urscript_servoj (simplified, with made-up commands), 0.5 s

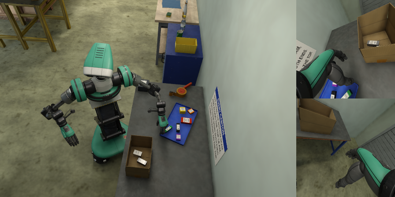R joints 0 59 36 132 75 -95 9, 379 -350 1079, 0 0 -100, 97 26 0, 96, tips 15 -10 123, 21 104 124, 4 104 126, -12 105 122, -28 103 103. L joints 35 49 -12 106 53 -85 19, 532 302 994, -5 -11 -99, -100 8 4, 69, tips 15 -5 125, 24 -89 126, 6 -89 126, -10 -40 66, -21 -39 59. Torso joints 277. Base. Camera 1302 -220 2457, -58 30 -76, 43 90 3
right: servoj([0.0027, 1.0329, 0.6235, 2.2970, 1.3144, -1.6566, 0.1624])
right: rq_move(0)
right: set_thumb([0.015, -0.010, 0.123])
right: set_index([0.021, 0.104, 0.124])
right: set_middle([0.004, 0.104, 0.126])
right: set_ring([-0.012, 0.105, 0.122])
right: set_little([-0.028, 0.103, 0.103])
left: servoj([0.6143, 0.8479, -0.2062, 1.8449, 0.9337, -1.4861, 0.3318])
left: rq_move(71)
left: set_thumb([0.015, -0.005, 0.125])
left: set_index([0.024, -0.089, 0.126])
left: set_middle([0.006, -0.089, 0.126])
left: set_ring([-0.010, -0.040, 0.066])
left: set_little([-0.021, -0.039, 0.059])
set_torso([0.277])
set_base([0.000, 0.000, 0.0000])

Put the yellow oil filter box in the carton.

right: set_index([0.021, 0.104, 0.125])
left: servoj([0.0362, 0.9598, 0.2938, 1.9529, 0.9389, -1.3499, 0.5045])
left: rq_move(70)
left: set_thumb([0.015, -0.004, 0.125])
left: set_little([-0.021, -0.039, 0.060])
set_base([0.000, 0.000, -0.0001])
